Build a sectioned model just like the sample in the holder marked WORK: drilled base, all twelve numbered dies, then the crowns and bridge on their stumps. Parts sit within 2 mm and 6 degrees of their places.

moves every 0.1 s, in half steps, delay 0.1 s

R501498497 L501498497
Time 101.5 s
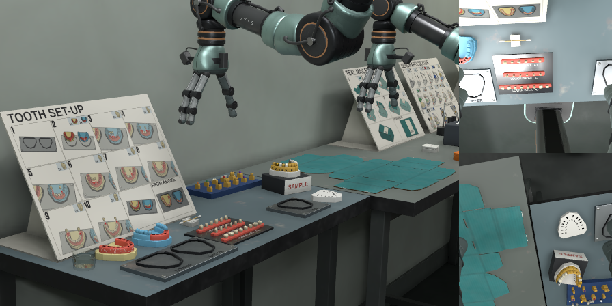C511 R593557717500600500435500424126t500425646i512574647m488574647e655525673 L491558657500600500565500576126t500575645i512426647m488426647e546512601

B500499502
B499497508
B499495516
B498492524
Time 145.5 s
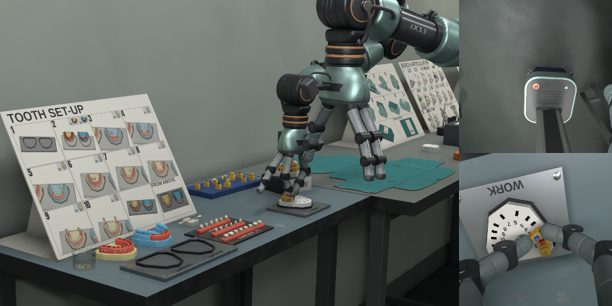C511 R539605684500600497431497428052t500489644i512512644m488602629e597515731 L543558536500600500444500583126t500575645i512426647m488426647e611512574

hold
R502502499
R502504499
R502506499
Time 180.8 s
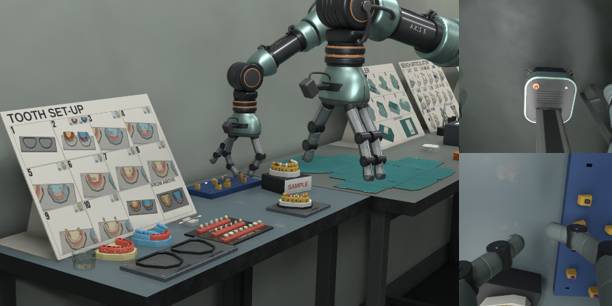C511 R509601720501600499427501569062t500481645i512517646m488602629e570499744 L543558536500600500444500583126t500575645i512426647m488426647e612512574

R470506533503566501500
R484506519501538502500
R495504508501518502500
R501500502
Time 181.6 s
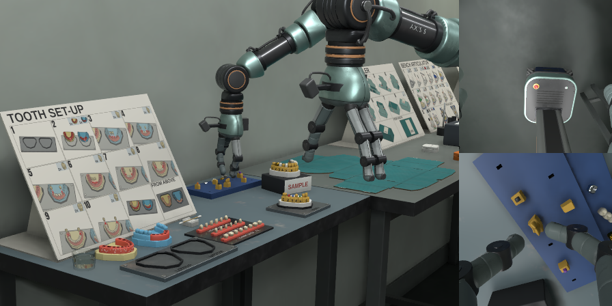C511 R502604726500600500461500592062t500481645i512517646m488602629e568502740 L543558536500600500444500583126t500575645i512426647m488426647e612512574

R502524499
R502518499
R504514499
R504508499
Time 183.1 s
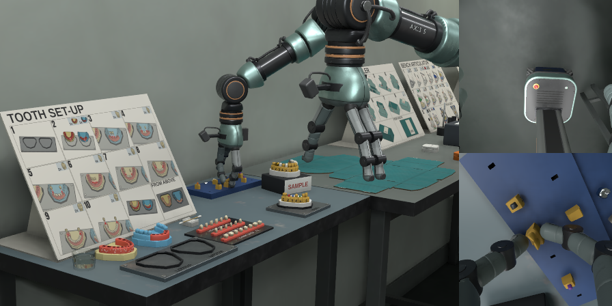C511 R502610726500600500461500592055t500486645i512512644m488602629e568506736 L543558536500600500444500583126t500575645i512426647m488426647e612512574

Rt500503499i500497499
Rt500503499
Rt500504499
hold
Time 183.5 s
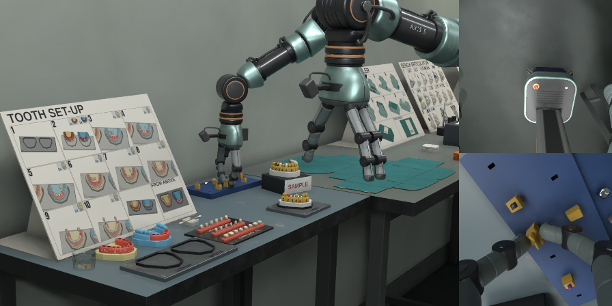C511 R502610726500600500461500592053t500487644i512512644m488602629e568506736 L543558536500600500444500583126t500575645i512426647m488426647e612512574

R503494501
R503480501
R502466499
R504462499
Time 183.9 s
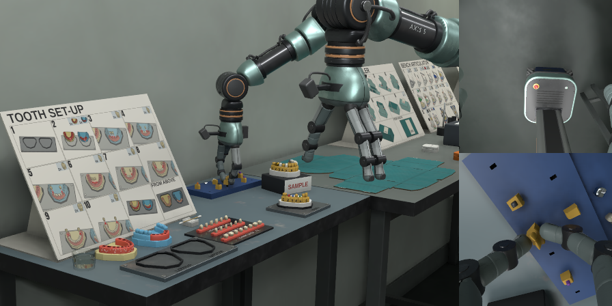C511 R502606726500600500461500592052t500488644i512512644m488602629e568504739 L543558536500600500444500583126t500575645i512426647m488426647e612512574

R506466498500496500500
R512474493500480500500
R520482484500460500500
R529486474500436500500
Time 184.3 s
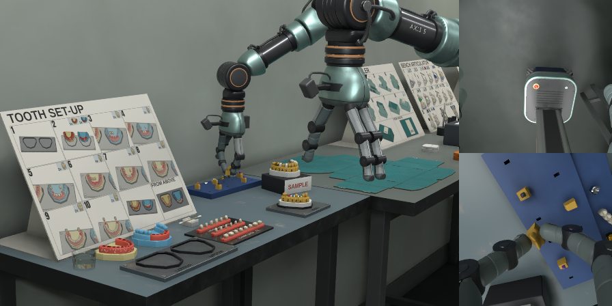C511 R504601724500600500448500586052t500488644i512512644m488602629e569499743 L543558536500600500444500583126t500575645i512426647m488426647e612512574

R539488466500418500500
R542492465500408500500
R544494464500404500500
R544496464499402498500
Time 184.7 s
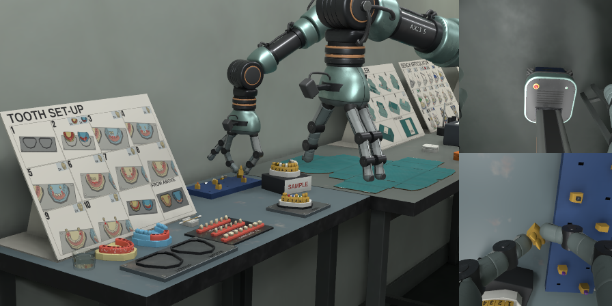C511 R512600717499600500407499537052t500488644i512512644m488602629e573497746 L543558536500600500444500583126t500575645i512426647m488426647e612512574

R545496462499400498500
R545496462500402500500
R544496464500404500500
R546496463500402500500
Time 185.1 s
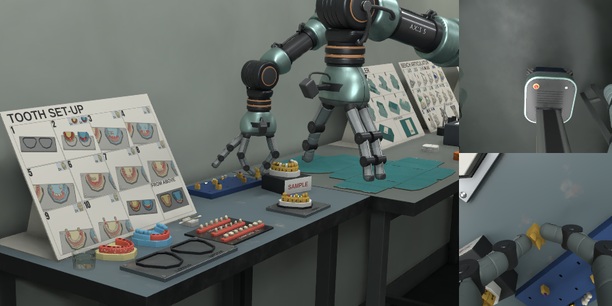C511 R521599709500600500406500466052t500488644i512512644m488602629e578499747 L543558536500600500444500583126t500575645i512426647m488426647e612512574

R544496462500402500500
R544496462500402500500
R544496462500404500500
R545496462500402500500
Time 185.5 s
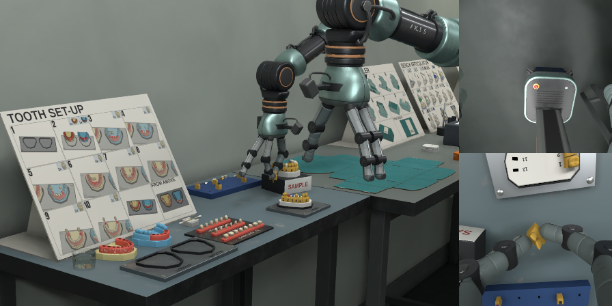C511 R530599701500600500451499413052t500488644i512512644m488602629e584502746 L543558536500600500444500583126t500575645i512426647m488426647e612512574

R546496463502402499500
R544496464502402499500
R544496462500404500500
R544498462499404498500
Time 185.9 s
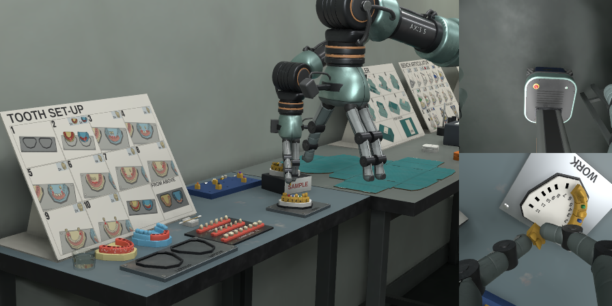C511 R539599693500600500522500402052t500488644i512512644m488602629e593506742 L543558536500600500444500583126t500575645i512426647m488426647e612512574

R542502465499406498500
R536504470500418500500
R529508476500434500500
R520508484500460500500
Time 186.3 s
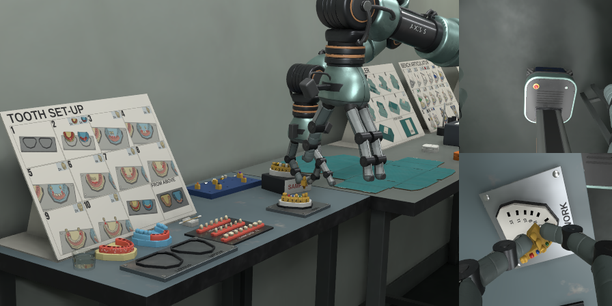C511 R547600687500600500573500432052t500488644i512512644m488602629e602511736 L543558536500600500444500583126t500575645i512426647m488426647e611512574

R511510494500484500500
R504520499
R502528499
R502520499
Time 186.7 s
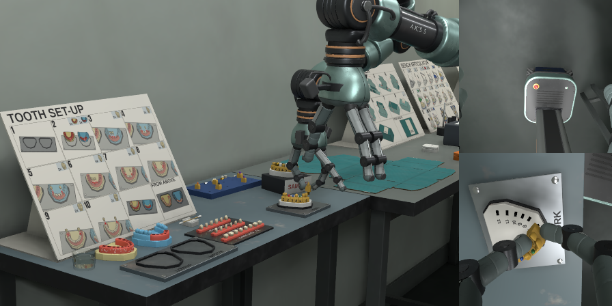C511 R548604686501600500578500437052t500488644i512512644m488602629e604514732 L543558536500600500444500583126t500575645i512426647m488426647e611512574

hold
hold
R503498501
R503498501501498502500
hold
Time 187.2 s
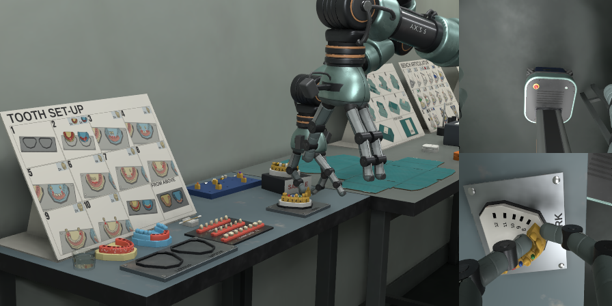C511 R548605686500600500578500437052t500488644i512512644m488602629e604514732 L543557536500600500444500583126t500575645i512426647m488426647e611512574

R502498499500498500500
R503498497502494499500
R503500497502492499500
R503500497
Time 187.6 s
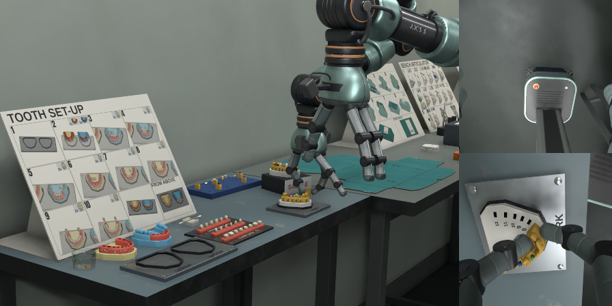C511 R548605686500600501580500440052t500488644i512512644m488602629e604515731 L543558536500600500444500583126t500575645i512426647m488426647e611512574

R502500499
R502502499
R502506499
R502508499
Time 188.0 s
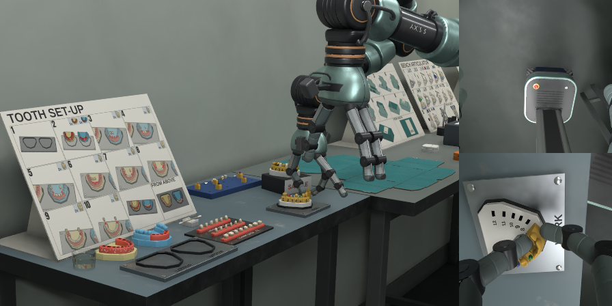C511 R548606685500600501581500441052t500488644i512512644m488602629e605515730 L543558536500600500444500583126t500575645i512426647m488426647e611512574

R502508499
R502506499
R502504499
hold
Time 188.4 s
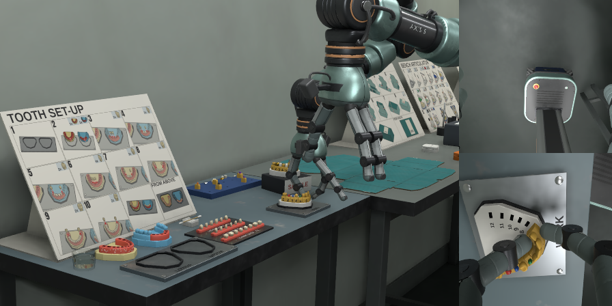C511 R548608685500600501580500441052t500488644i512512644m488602629e605516729 L543558536500600500444500583126t500575645i512426647m488426647e611512574

hold
R503498501
hold
Rt500499500i500501500
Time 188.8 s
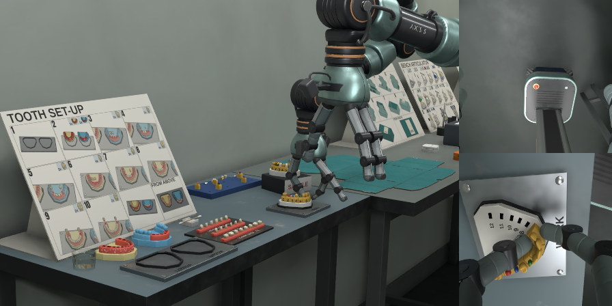C511 R548608685500600501580500441052t500488644i512512644m488602629e605516729 L543558536500600500444500583126t500575645i512426647m488426647e611512574

hold
Ri500501500
Rt500499500i500501500
Rt500498500
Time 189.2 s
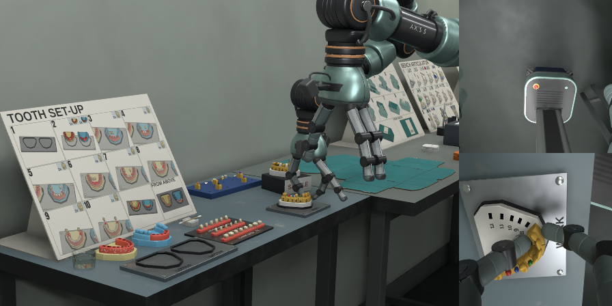C511 R548608685500600501580500441054t500487645i512514645m488602629e605516729 L543558536500600500444500583126t500575645i512426647m488426647e611512574

Rt500499500i500501500
Rt500498500
Rt500498500i500503501
hold
Rt500498500
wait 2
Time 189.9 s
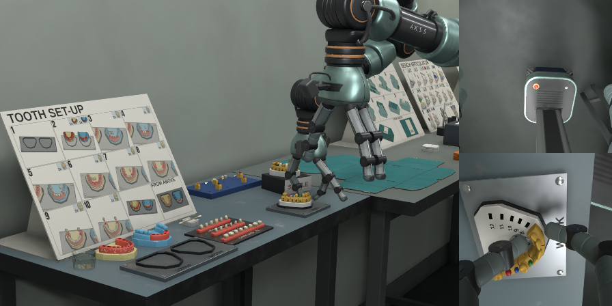C511 R548608686500600501580500441060t500483645i512517646m488602629e605516729 L543558536500600500444500583126t500575645i512426647m488426647e611512574

Rt500499501
R502490499
R502476499
R503468501t500499500
R503468501
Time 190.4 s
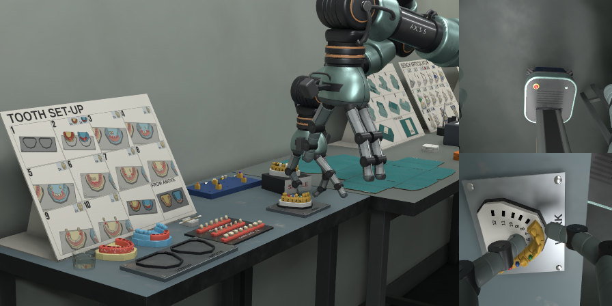C511 R548604685500600501580500441061t500482645i512517646m488602629e604514731 L543558536500600500444500583126t500575645i512426647m488426647e611512574

R499476503500508500500
R491484505500520500500
R478490510500538500500
R464492518500560500500
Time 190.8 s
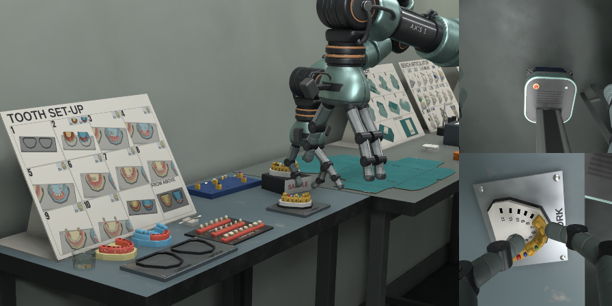C511 R545601687501600501571500429061t500481645i512517646m488602629e601512734 L543558536500600500444500583126t500575645i512426647m488426647e611512574

R454494526500580500500
R448496528500588500500
R447498529501592502500
R448498528501592502500
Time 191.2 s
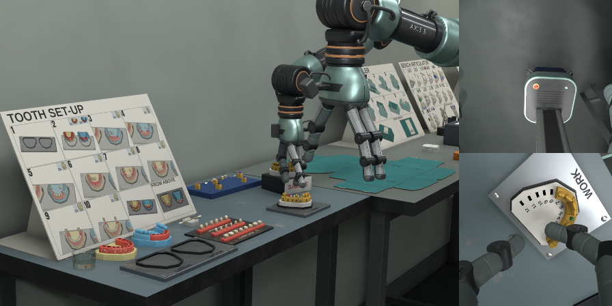C511 R534600692501600501517501401061t500481645i512517646m488602629e590510738 L543558536500600500444500583126t500575645i512426647m488426647e611512574

R448498528499594503500
R447500529498594501500
R446500527498594501500
R447498529501594502500
